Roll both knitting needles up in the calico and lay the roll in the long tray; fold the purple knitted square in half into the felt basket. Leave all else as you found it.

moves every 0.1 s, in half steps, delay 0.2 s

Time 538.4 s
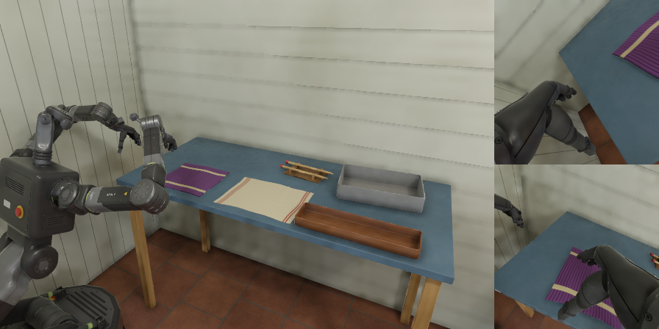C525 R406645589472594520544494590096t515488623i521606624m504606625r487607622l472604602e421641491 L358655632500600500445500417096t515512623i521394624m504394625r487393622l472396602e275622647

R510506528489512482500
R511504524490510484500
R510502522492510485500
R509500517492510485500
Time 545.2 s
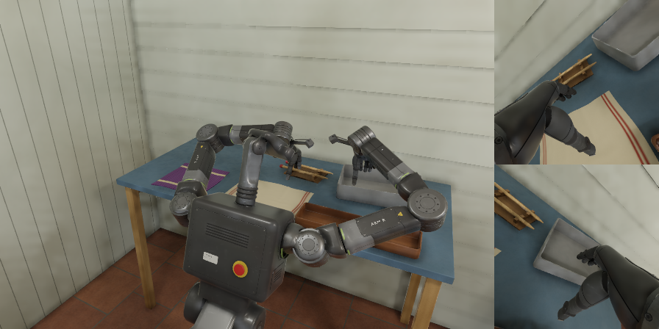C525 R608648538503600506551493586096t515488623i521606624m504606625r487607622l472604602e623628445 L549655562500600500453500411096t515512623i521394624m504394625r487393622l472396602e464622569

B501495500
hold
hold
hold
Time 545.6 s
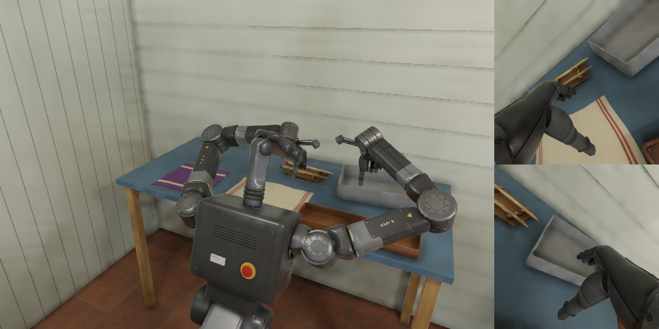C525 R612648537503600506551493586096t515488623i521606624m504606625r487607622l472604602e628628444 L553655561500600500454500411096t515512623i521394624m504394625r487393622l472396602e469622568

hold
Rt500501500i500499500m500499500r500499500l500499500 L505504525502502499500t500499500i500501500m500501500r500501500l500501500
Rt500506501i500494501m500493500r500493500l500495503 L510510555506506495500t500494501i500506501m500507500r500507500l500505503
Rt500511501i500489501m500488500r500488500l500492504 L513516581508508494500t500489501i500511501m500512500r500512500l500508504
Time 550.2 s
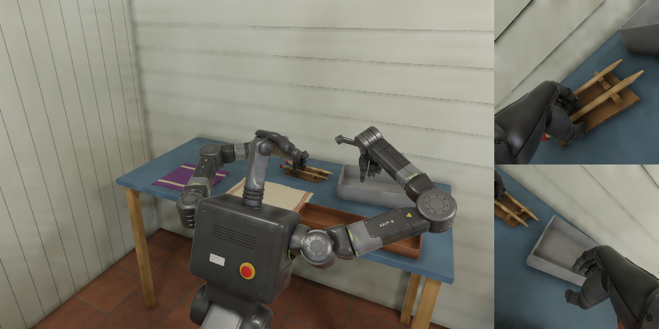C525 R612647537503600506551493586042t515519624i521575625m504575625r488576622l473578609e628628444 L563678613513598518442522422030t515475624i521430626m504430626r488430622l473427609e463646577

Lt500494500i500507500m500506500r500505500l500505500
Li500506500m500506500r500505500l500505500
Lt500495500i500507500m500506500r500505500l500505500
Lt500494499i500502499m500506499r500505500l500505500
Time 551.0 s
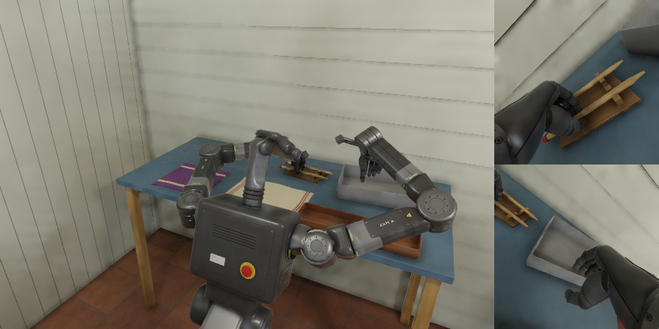C525 R612647537503600506551493586042t515519624i521575625m504575625r488576622l473578609e628628444 L562678613514597519442523422009t515466625i521441625m504443626r488443622l472441609e462645577

Lr500503499
hold
Lr501503499
L497484497
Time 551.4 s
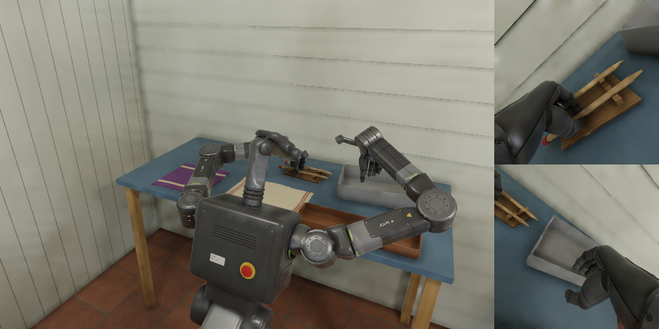C525 R612647537503600506551493586042t515519624i521575625m504575625r488576622l473578609e628628444 L562678613514597519442523422008t515466625i521443626m504443625r487445623l472447609e462645577

L495462496
L481450480498498501500
L455462450495498503500e465476498
L432478429493498504500e446478498
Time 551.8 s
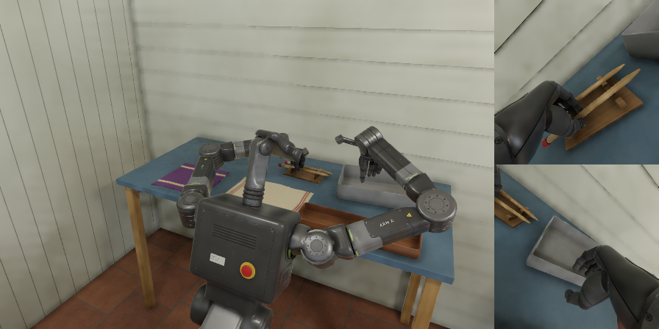C525 R612647537503600506551493586042t515519624i521575625m504575625r488576622l473578609e628628444 L562673613514597518442523422008t515466625i520443626m504443625r488446622l472447609e462644577

L422490420492496506500e438484498
L421492417492496506500e439488496
L421494415492496506500e441490494
L423492418490496505500e446488492
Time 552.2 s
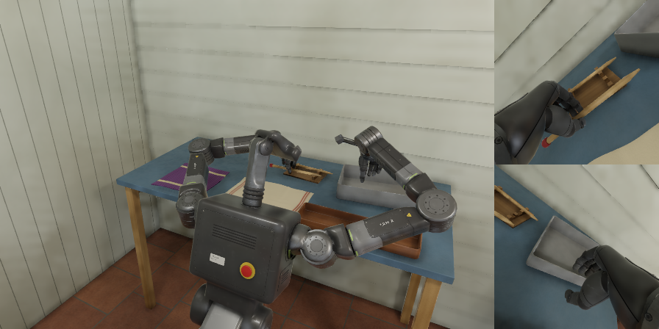C525 R612647537503600506551493586042t515519624i521575625m504575625r488576622l473578609e628628444 L549669598510598514443518419008t515466625i520443626m504444625r488446622l472447609e453639576

L421496415489496507500e449488490
L421492417489498507500
L421492415489498507500
L423502416489496507500
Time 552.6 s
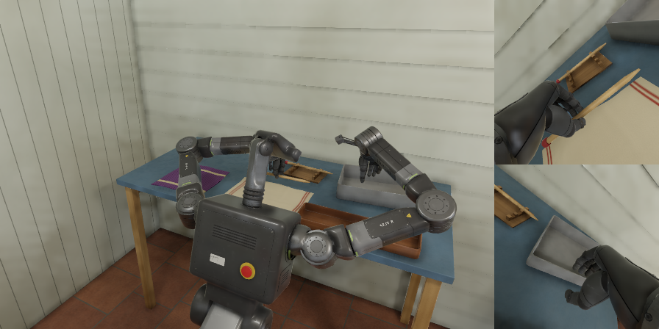C525 R612647537503600506551493586042t515519624i521575625m504575625r488576622l473578609e628628444 L533668581506599509445511417008t515466625i520443626m504444625r488446622l472447609e441637574

L425518418491496508500e458494487
L434530428492498506500t499488496i500508497m500501500
L447534442493498504500
L464528462493498504500
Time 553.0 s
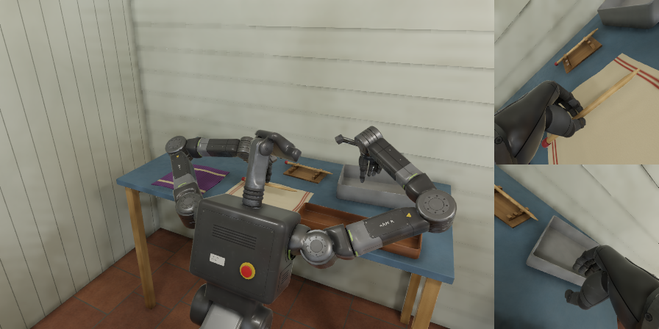C525 R612647537503600506551493586042t515519624i521575625m504575625r488576622l473578609e628628444 L517670564502600503447504415008t515466625i520443626m504444625r488446622l472447609e431635572

L484512485
hold
hold
L499498498
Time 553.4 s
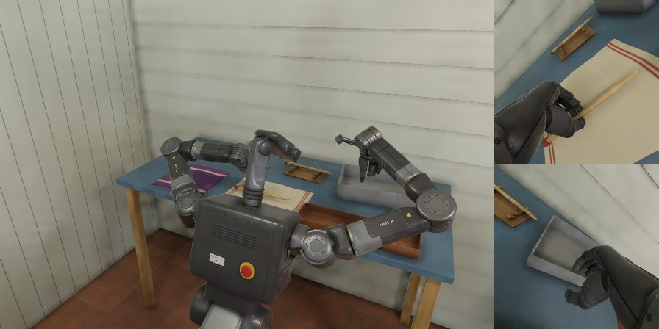C525 R612647537503600506551493586042t515519624i521575625m504575625r488576622l473578609e628628444 L511675558500600500448500415008t515466625i521443626m504443626r488446622l472447609e427637571

hold
L499510498502502501500
L499528496502506501500
L497536495500506500500t500494498i500504499m500501500r500502499
L496524499500504500500t500501500i500501500m500501500r500501500
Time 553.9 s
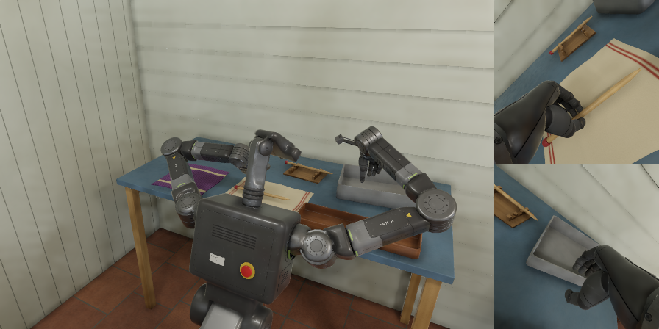C525 R612647537503600506551493586042t515519624i521575625m504575625r488576622l473578609e628628444 L511676558500600500447500415008t515466625i521443626m504443626r488446622l472447609e427637571

L498510499i500499500m500499500r500499500l500499500
Lt500501500i500498500m500498500r500498500l500498500
Lt500501500i500497500m500497500r500497500l500497500
Lt500502500i500497500m500496500r500497500l500496500
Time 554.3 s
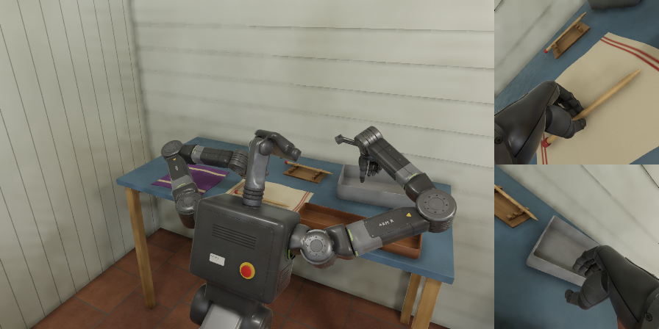C525 R612647537503600506551493586042t515519624i521575625m504575625r488576622l473578609e628628444 L511681557500600500444500417010t515468625i521442626m504443626r488446622l472447609e426640571

Lt500503500i500495500m500494500r500491500l500492500
Lt500501500l500493500
Lr500495499l500492500
Li500500499
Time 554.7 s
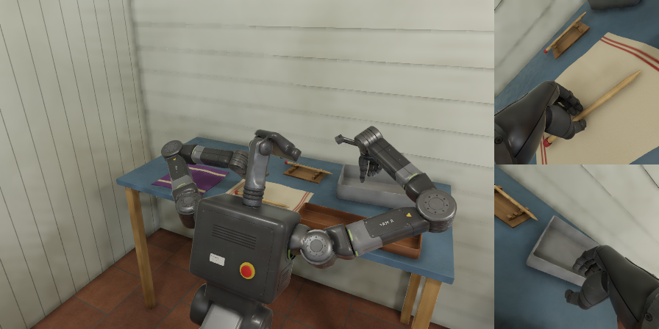C525 R612647537503600506551493586042t515519624i521575625m504575625r488576622l473578609e628628444 L511681557500600500444500417017t515470625i521438626m504438626r487441622l472441609e426640571

L498486499
L500464500
L511444512t500504499i500496500m500496499r500496500l500496500
L528434532503500497500t500506499i500493500m500494499r500493500l500494500e518472495
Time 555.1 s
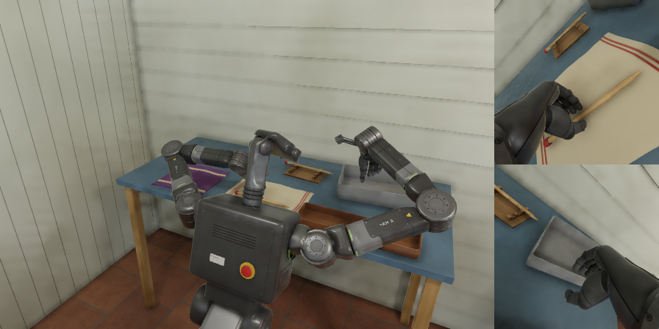C525 R612647537503600506551493586042t515519624i521575625m504575625r488576622l473578609e628628444 L511680557500600500444500417019t515471625i521437625m504436626r487436621l472434609e426640571

L547438552506502495500m500495500e527478502
L558454564506502495500t500503500r500497500e539490508
L566470572506502495500e545496512
L569488576507502496500e544506514
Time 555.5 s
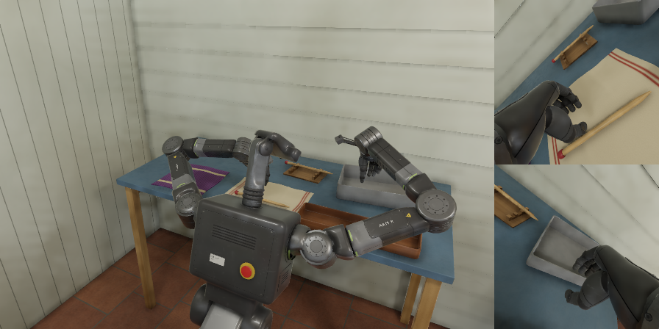C525 R612647537503600506551493586042t515519624i521575625m504575625r488576622l473578609e628628444 L517669563501600502444502417030t515475624i521431625m504430625r487430621l472428609e429635571

L570494578508504494500e548508513
L572500579508502494500e552514514
L572500581508502494500e551512511
L570498578508502494500e556510509
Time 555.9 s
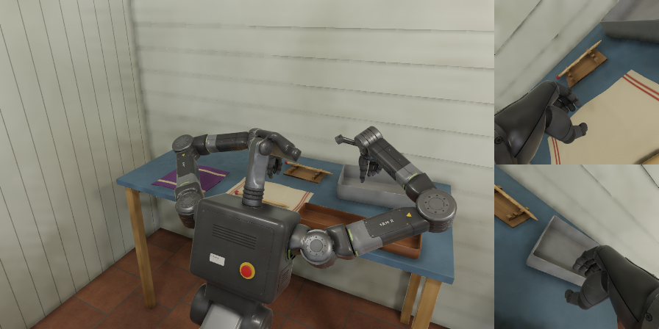C525 R612647537503600506551493586042t515519624i521575625m504575625r488576622l473578609e628628444 L531665579504600506442507419032t515477624i521430625m504430625r487429621l472428609e439635573

L568498577508502494500e556510507
L570502578508502494500e559514506
L572502581506502494500e564514503
L570500578508502494500e567514500
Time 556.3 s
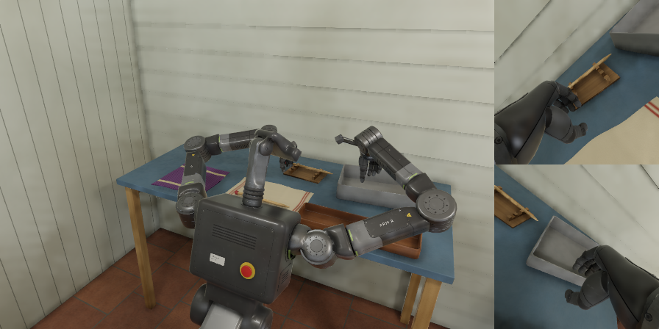C525 R612647537503600506551493586042t515519624i521575625m504576625r488576622l473578609e628628444 L546664596507599510442513420032t515477624i521430625m504430625r487429621l472428609e451637575

L568504577508502494500e572516497
L570508578508502494500e578518492
L562510569506502494500e576516490
L550514555506502495500
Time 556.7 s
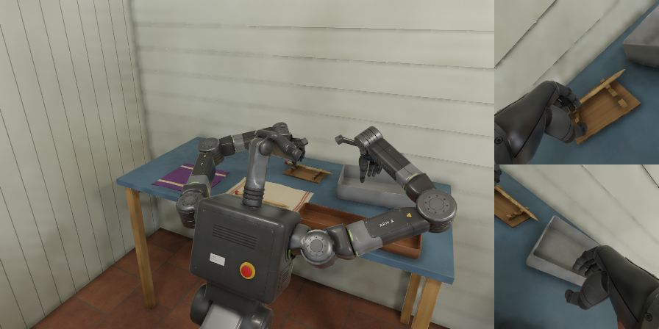C525 R612647537503600506551493586042t515519624i521575625m504576625r488576622l473578609e628628444 L561665612510598514441518421032t515477624i521430625m504430625r487429621l472428609e464639575

L533510537506502495500
hold
hold
hold
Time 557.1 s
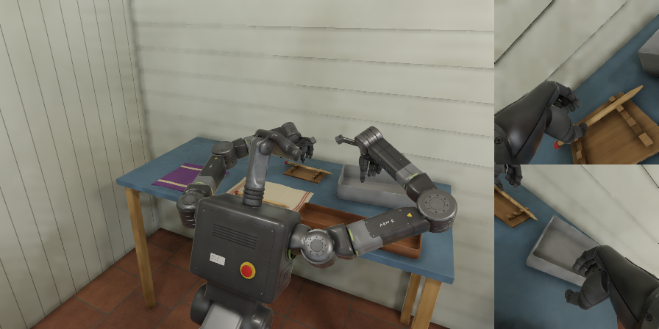C525 R612647537503600506551493586042t515519624i521575625m504576625r488576622l473578609e628627444 L572667624513598517440521423032t515477624i521430625m504430625r487429621l472428609e477642573

hold
L494516498500498500500
L488534498500496500500
L484544497500496500500
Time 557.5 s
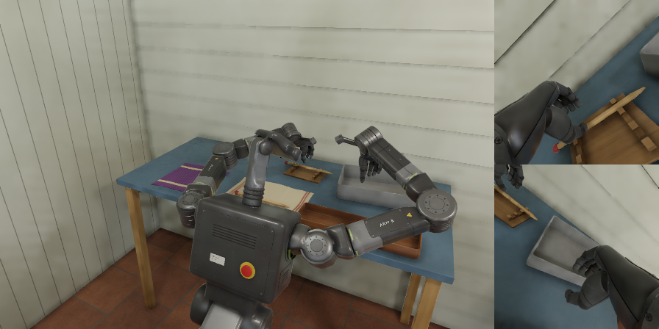C525 R612647537503600506551493586042t515519624i521575625m504576625r488576622l473578609e628627444 L573667625514597518440523423032t515477624i521430625m504430625r487429621l472428609e477642573

L484540497500496500500t500497500i500502500m500503500r500502500l500503500
L490526497t500495500i500504500m500505500r500505500l500505500
L497514497i500504500m500505500l500505500
L499502498t500496500i500504500m500505500r500505500l501505500
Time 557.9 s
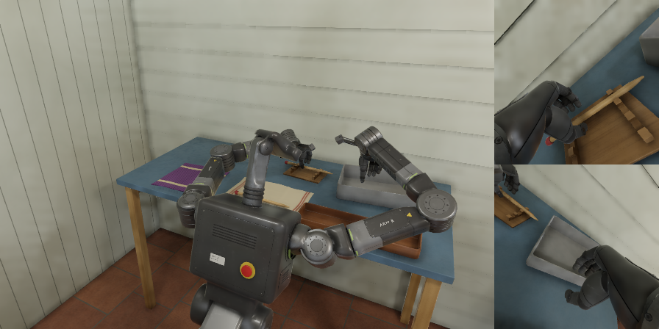C525 R612647537503600506551493586042t515519624i521575625m504576625r488576622l473578609e628627444 L571676625513597518442523422031t515476624i521430625m504431625r487429621l472428609e474646575

Lt500497500i500504500m500505500r500505500l501505500
Lt500497500i500504500m500505500r500505500l500505500
Lt500497500i500505500m500505500r500505500l500505500
Lt500497500i500505500m500505500r500505500l500505500
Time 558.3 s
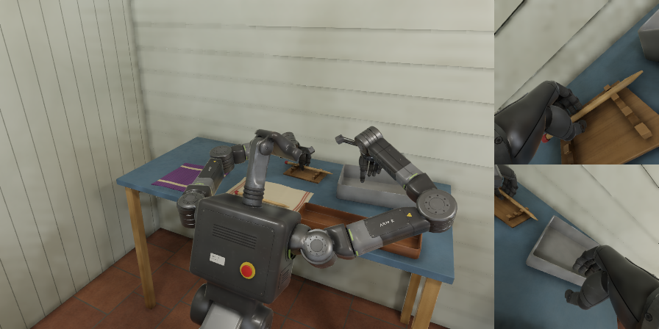C525 R612647537503600506551493586042t515519624i521575625m504576625r488576622l473578609e628627444 L570678625513597518442522421019t515471624i521435625m504437625r487436621l473435609e474647575

Lt500496500i500505500m500503500r500505500l500505500
Lt500496500i500505500m500500499r500505500l500505500
Lt499500500i500501500m500502499r500505500l500504500
Lt500496499i500502499m500503499r500501500
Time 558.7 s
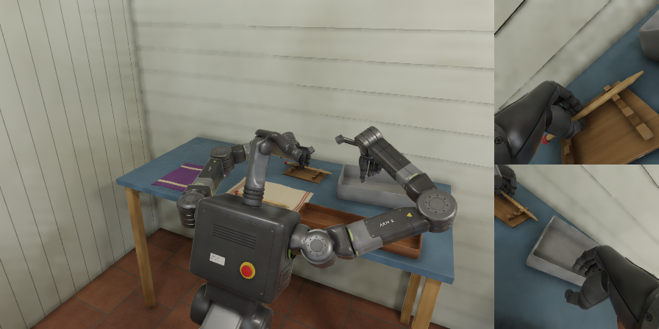C525 R612647537503600506551493586042t515519624i521575625m504576625r488576622l473578609e628627444 L570678625513597518442522421011t515467624i521441626m504442626r487443622l472442609e474647575

Lt501491497i500504498m501504499r500502499
L496496499t501488496i499505498
L497476497
L490456491i500506498m500505499l500501500
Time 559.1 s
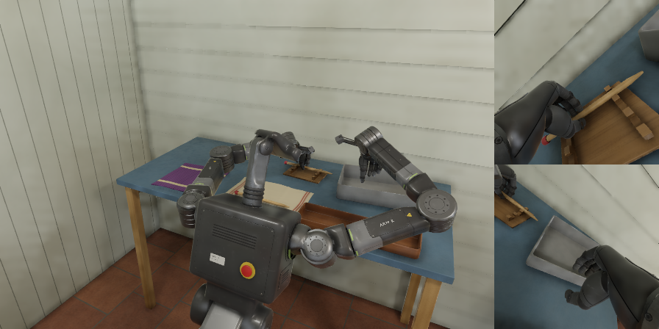C525 R612647537503600506551493586042t515519624i521575625m504576625r488576622l473578609e628627444 L570678625513597518442522421009t515467624i521442625m504443625r487445622l472446609e474647575

L473454466498498499500i500507498e477470501
L449470440493498502500
L433482425493498504500m500504498
L428490419493496504500
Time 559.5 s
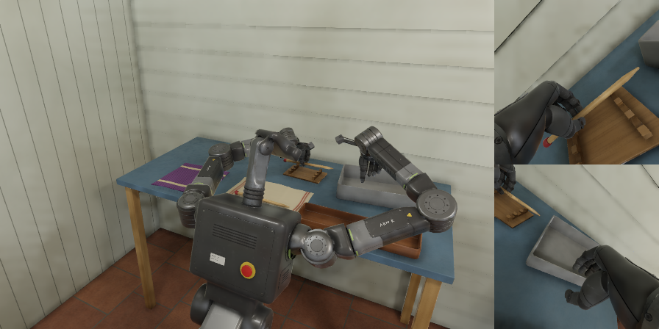C525 R612647537503600506551493586042t515519624i521575625m504576625r488576622l473578609e628628444 L568671622513598518443522421008t516466624i521442625m504444626r487446621l472446609e471643575

L430494416492496506500e439486502
L432494416492498506500e444486499
L432494416492498506500e447484496
L430492416492496506500
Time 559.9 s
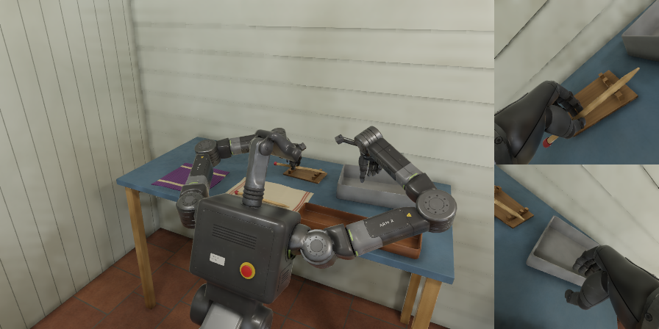C525 R612647537503600506551493586042t515519624i521575625m504576625r488576622l473578609e628628444 L555669605510599513444517419008t516466624i521443625m504444626r487446621l472447609e457640576

L430494416490496505500
L430494416490498505500
L430496416492498506500
L432498416492498506500e459486490
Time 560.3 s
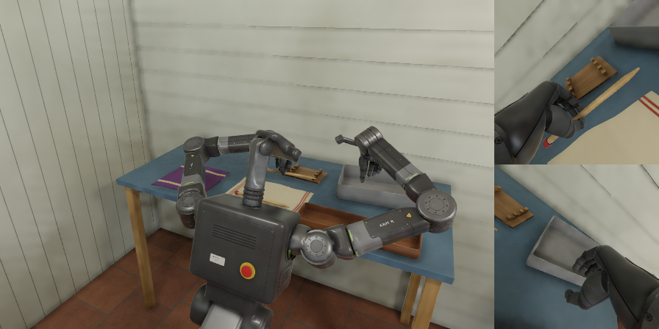C525 R612647537503600506551493586042t515519624i521575625m504576625r488576622l473578609e628628444 L541668588507599509445511417008t516466624i521443625m504444626r487446621l472447609e446637575

L433512417492496506500e461492492
L436526422492496506500e469498493
L447534435492498506500e473508498
L462528453e480506498
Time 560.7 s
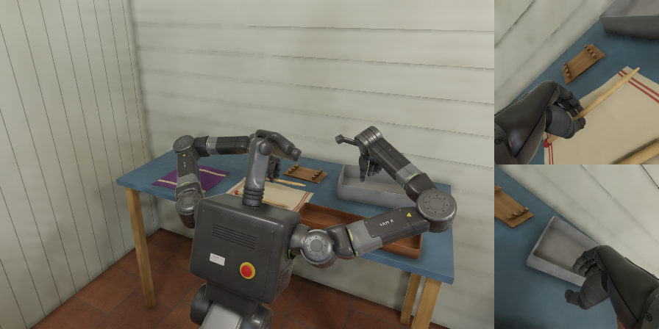C525 R612647537503600507551493586042t515519624i521575625m504576625r488576622l473578609e628627444 L527669571503600504446505416008t516466624i521443625m504444626r487446621l472447609e438635573

L479518475495500503500
hold
hold
L498498499
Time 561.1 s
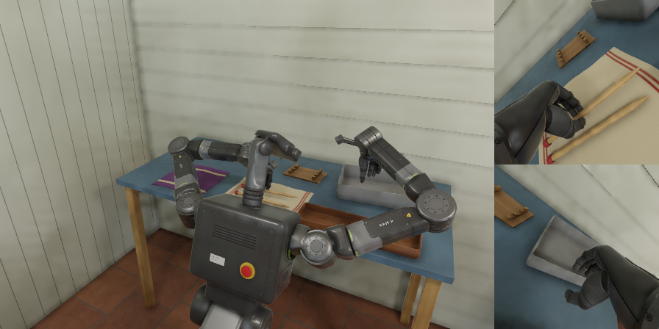C525 R612647537503600506551493586042t515519624i521575625m504576625r488576622l473578609e628628444 L519675561501600500447501415008t516466624i521443625m504444626r487446621l472447609e433636572

L498502499
L498518501500504500500
L499532504502508501500t499492498i500504499m500503499
L499530504t500497499i500501499m500501499
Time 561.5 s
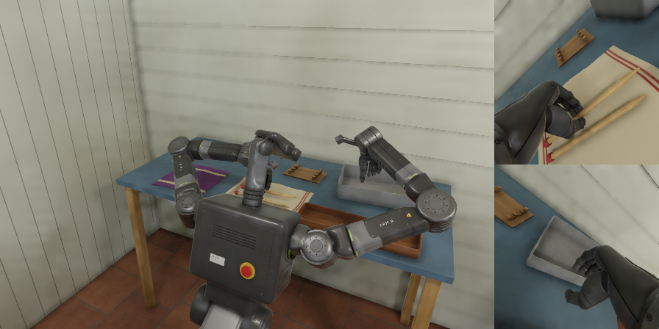C525 R612647537503600506551493586042t515519624i521575625m504576625r488576622l473578609e628628444 L519676561500600499447500415008t516466624i521443625m504444626r487446621l472447609e433637573

L498516501t500501500i500499500m500499500r500499500
L499506498t500501500i500499500m500499500r500498500l500498500
L499500498t500502500i500498500m500498500r500497500l500497500
Lt500502500i500497500m500497500r500497500l500497500
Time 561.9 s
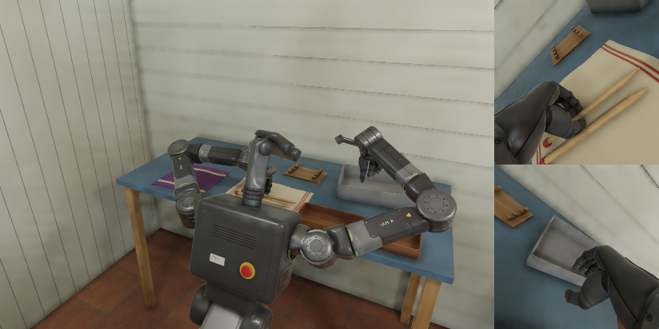C525 R612647537503600506551493586042t515519624i521575625m504576625r488576622l473578609e628628444 L519681562500600500444500417010t516468624i521441625m504443626r487445621l472447609e432640573

Lt500503500i500496500m500496500r500496500l500496500
Lt500501500m500494500r500493500l500493500
Li500498500m500496500l500493500
Ll500493500
